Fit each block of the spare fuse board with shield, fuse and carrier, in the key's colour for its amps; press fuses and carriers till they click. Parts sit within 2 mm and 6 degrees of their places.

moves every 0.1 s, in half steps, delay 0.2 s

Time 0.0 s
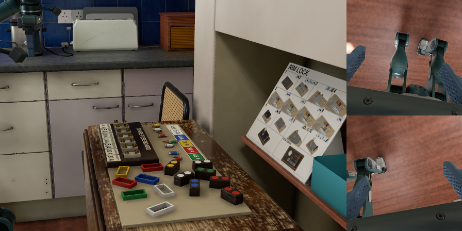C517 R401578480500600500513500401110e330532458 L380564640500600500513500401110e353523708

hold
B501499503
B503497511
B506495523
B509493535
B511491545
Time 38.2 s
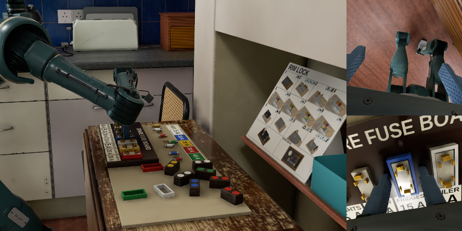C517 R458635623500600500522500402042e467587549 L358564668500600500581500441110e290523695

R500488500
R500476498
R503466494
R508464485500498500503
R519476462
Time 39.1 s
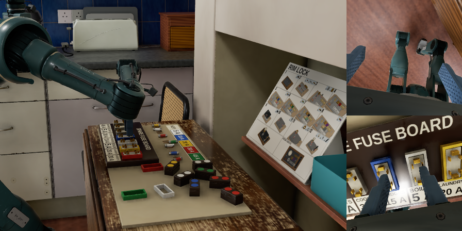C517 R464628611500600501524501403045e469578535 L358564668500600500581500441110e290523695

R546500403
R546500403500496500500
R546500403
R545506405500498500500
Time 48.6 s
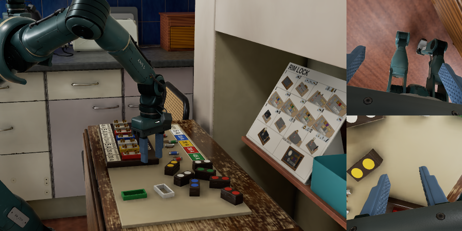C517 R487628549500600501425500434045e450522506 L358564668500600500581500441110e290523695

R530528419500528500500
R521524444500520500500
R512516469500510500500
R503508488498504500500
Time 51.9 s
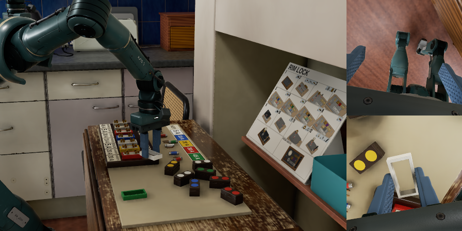C517 R482626563500600500434500425032e455526508 L358564668500600500581500441110e290523695

R466500601500468500500
R464502601500468500500
R464502601500470500500
R466500601500470500500e524644567
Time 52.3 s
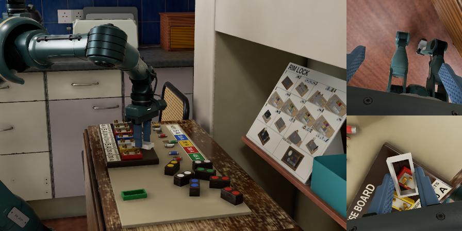C517 R475626585500600500453500412032e464549513 L358564668500600500581500441110e290523695

R466500601500468500500
R464500601500468500500
R464502601500468500500
R464502601500468500500
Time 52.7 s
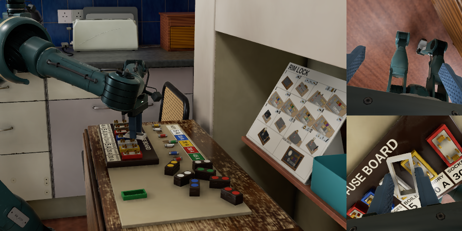C517 R467626606500600500474500403032e468576531 L358564668500600500581500441110e290523695

R464502601500468500500
R464502601502470500500e498528606
R466502601502470500500e500504601
R466502599502470500500e496496600
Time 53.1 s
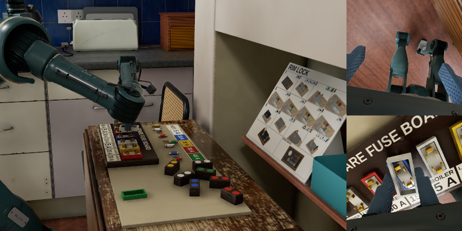C517 R460626628500600500498500400032e468587554 L358564668500600500581500441110e290523695

R469506591500472500500
R473510577500476500500
R482510552502484500500
R491508529502490500500
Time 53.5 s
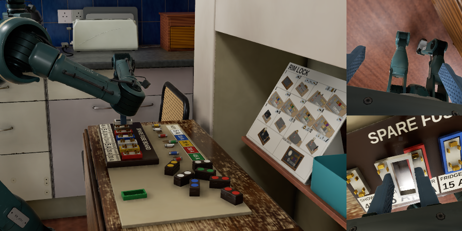C517 R453627647500600500518500402032e466587574 L358564668500600500581500441110e290523695

R497506510
hold
R500500500
hold
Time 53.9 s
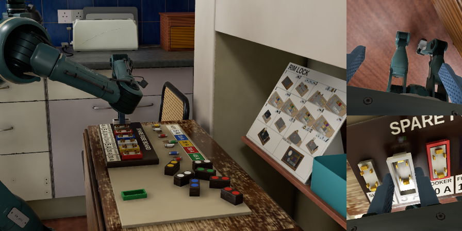C517 R452629651500600500523500403032e464587577 L358564668500600500581500441110e290523695

hold
R500506500
R500512502
R500516500
R500516500
R500516500
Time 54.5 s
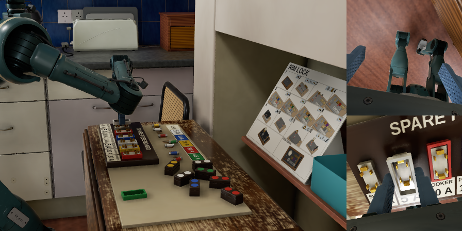C517 R452630651500600500523501403032e464588577 L358564668500600500581500441110e290523695

R500514500
hold
hold
hold
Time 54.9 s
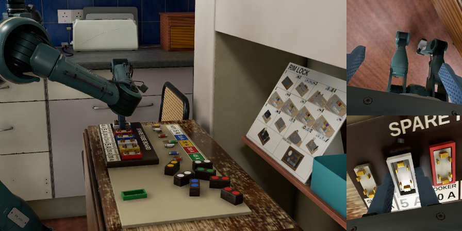C517 R452633651500600500523500403032e464589577 L358564668500600500581500441110e290523695

R500506500
R500510500
R500510500
R500506500500500500510
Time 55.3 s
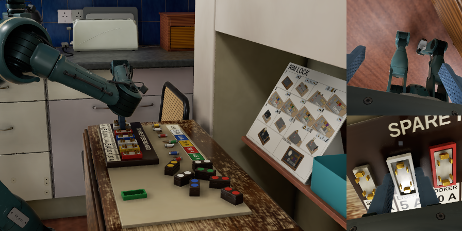C517 R452634651500600500522500403032e463589577 L358564668500600500581500441110e290523695

R500504500
hold
hold
hold
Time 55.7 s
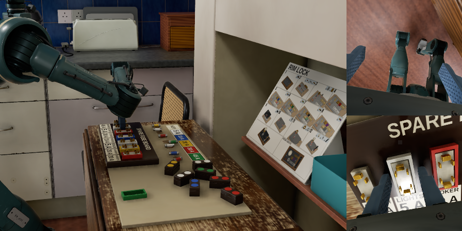C517 R452635651500600500522500403042e463590577 L358564668500600500581500441110e290523695

hold
R500488500
R500474500
R501464492
R502464480500500498503
R510476453
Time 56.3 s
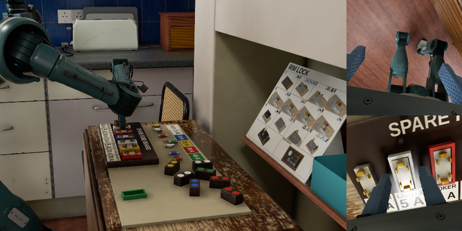C517 R452631650500600500523500403042e464588577 L358564668500600500581500441110e290523695

R515492425500498500500
R517500403
R516500393500498502500e519476389
R519500389
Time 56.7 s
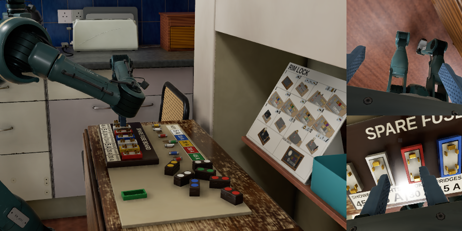C517 R455628636500600501523501403045e468587562 L358564668500600500581500441110e290523695

R519500389500498500500
R519500391498498500500
R519500391498498500500
R519500391
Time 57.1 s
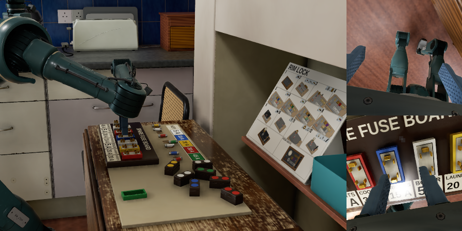C517 R459628612500600501525501403045e469577537 L358564668500600500581500441110e290523695

R519500391500498502500
R521500390500496502500
R521500390
R521498390
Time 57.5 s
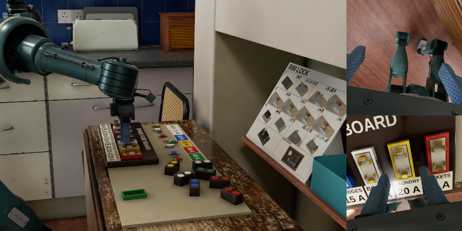C517 R463628589500600501527501404045e465554515 L358564668500600499581500441110e290523695

R521498392498498500500e446380460
R521498392
R521500392500498500500
R521500390
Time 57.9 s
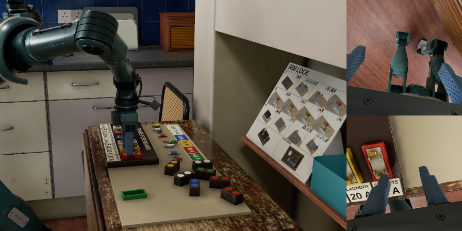C517 R467628566500600500528501404045e454528506 L358564668500600500581500441110e290523695

R521500390500498500500
R519506389
R519514391500498500500
R518524399
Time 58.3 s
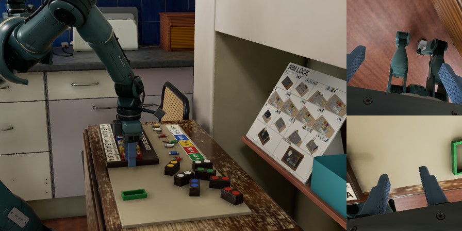C517 R471628542500600501529501404045e443515503 L358564668500600500581500441110e290523695

R516528411498498500500
R511524439
R506516466
R501508488500498500500
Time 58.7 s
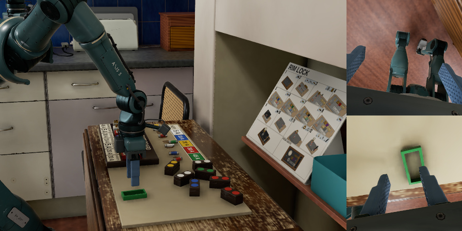C517 R474634524500600500530501405045e440515501 L358564667500600500581500441110e290523695

hold
R500500500
hold
R500502500
R500512500
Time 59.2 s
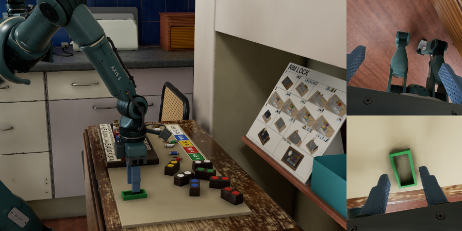C517 R474635522500600501531501405045e440516500 L358564668500600500581500441110e290523695

R500522500
R500524502
R500520502
R502514500
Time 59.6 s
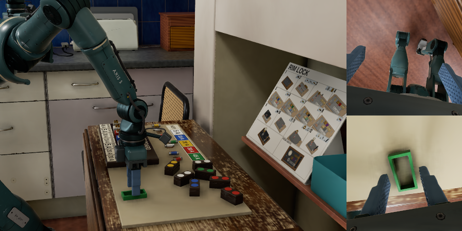C517 R474638522500600501531501405045e442518501 L358564668500600500581500441110e290523695

R502510500
hold
hold
R500500500500500500485
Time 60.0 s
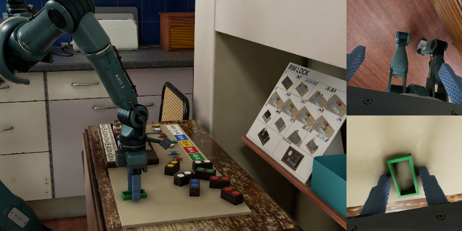C517 R474641522500600501531501405045e444520501 L358564668500600500581500441110e290523695

hold
hold
hold
hold
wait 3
